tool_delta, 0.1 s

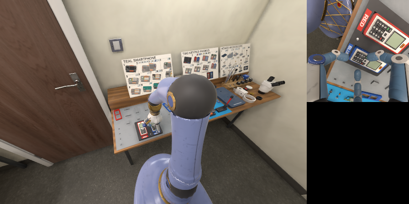R 12 608 390, 2 100 -3, -32 4 95, 47, tips 0 -32 132, 27 16 133, -28 15 133. Base. Camera 648, 0 69 72, 100 0 0

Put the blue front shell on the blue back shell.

R500500498496500500499t500501500i501501500m501500500
